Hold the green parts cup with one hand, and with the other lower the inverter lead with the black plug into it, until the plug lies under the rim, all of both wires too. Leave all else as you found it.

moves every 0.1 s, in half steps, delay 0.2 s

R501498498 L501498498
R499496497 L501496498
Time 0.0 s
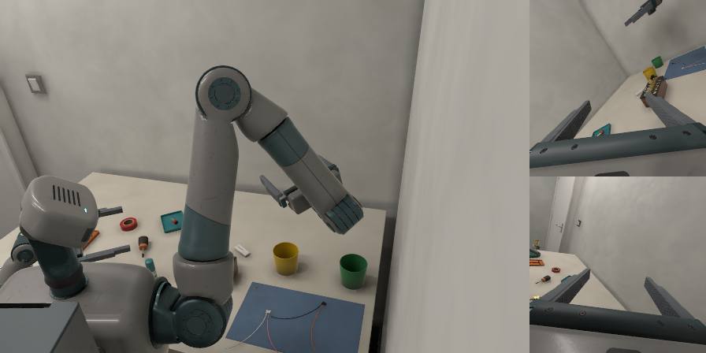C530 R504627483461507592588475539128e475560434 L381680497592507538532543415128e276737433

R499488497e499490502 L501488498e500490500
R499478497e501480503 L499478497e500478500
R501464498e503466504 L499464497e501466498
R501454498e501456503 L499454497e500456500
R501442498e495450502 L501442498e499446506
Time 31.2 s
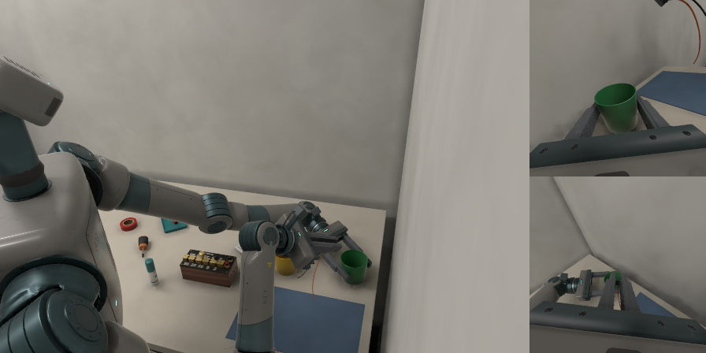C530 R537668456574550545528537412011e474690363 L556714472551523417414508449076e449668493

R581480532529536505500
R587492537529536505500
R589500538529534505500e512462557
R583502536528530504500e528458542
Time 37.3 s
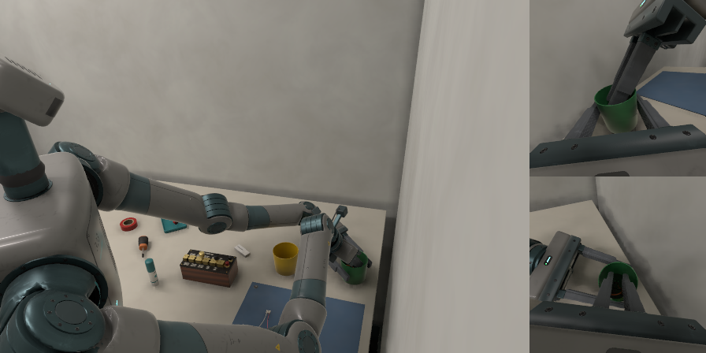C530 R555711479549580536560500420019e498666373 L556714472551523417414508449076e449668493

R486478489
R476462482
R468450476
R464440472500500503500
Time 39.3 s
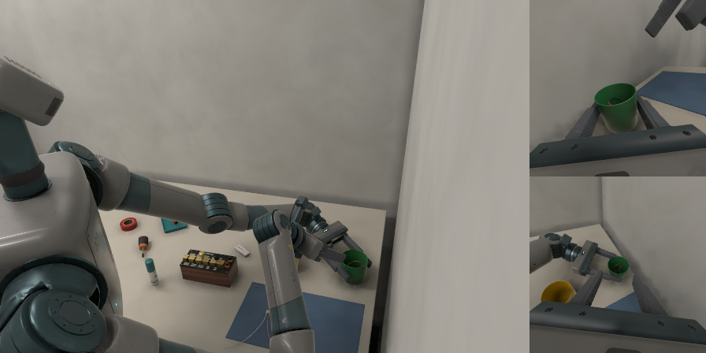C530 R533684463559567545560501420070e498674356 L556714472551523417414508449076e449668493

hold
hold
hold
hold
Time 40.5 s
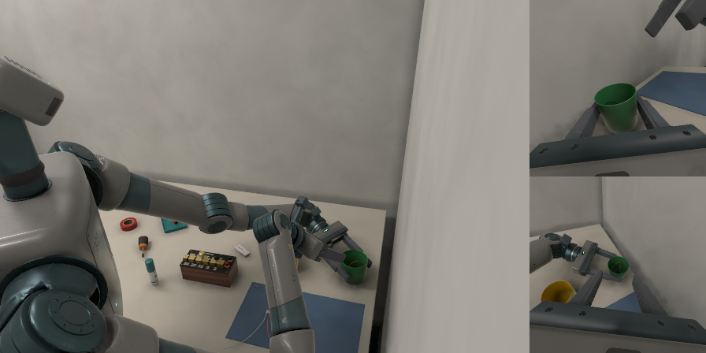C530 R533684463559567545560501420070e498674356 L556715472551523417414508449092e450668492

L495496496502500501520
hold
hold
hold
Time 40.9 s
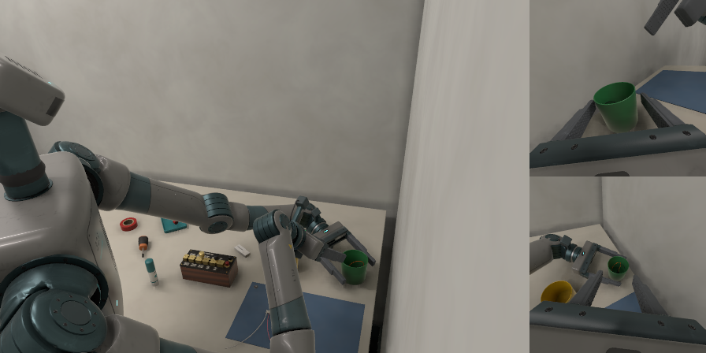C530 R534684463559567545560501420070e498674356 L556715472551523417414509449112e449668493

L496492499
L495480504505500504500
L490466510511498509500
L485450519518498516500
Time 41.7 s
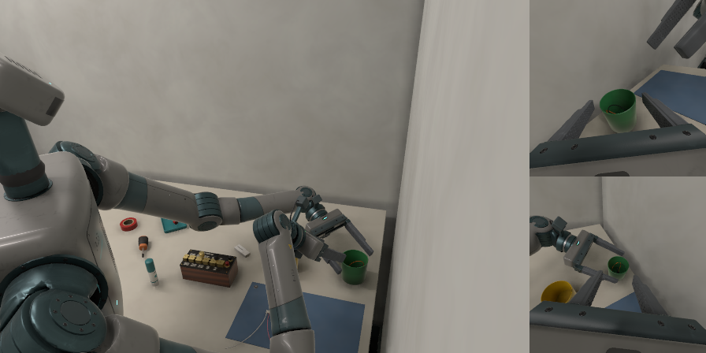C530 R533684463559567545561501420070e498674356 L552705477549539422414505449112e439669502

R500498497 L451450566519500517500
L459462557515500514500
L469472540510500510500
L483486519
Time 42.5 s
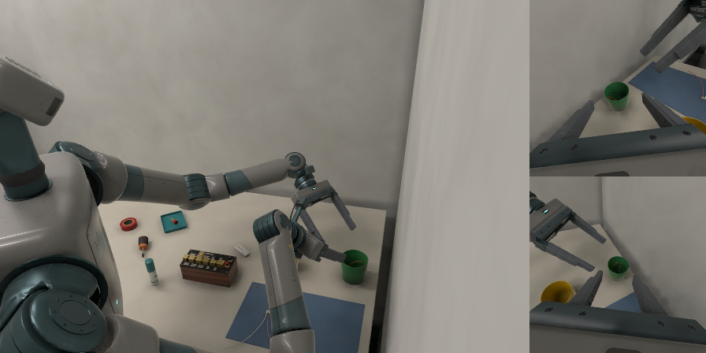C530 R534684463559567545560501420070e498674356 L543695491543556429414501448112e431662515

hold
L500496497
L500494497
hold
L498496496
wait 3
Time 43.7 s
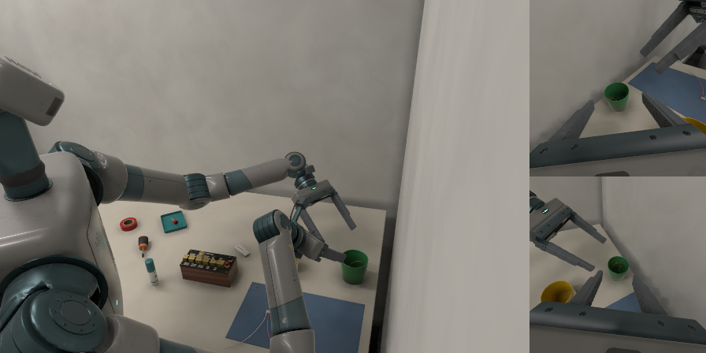C530 R534684463559567545560501420070e498674356 L543695491543556429414501448112e432662515

hold
hold
hold
hold
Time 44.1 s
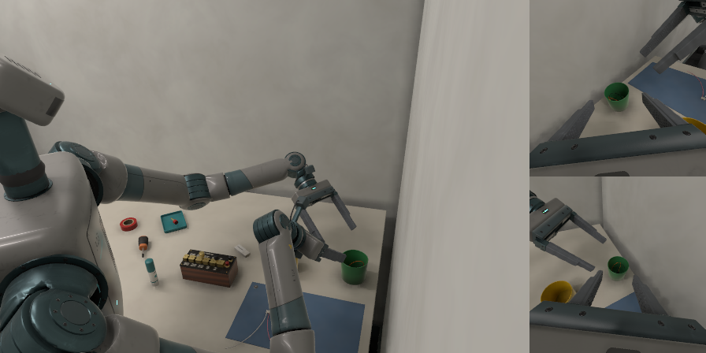C530 R534684463559567545560501420070e498674356 L543695491543556429414501448112e432662515

done
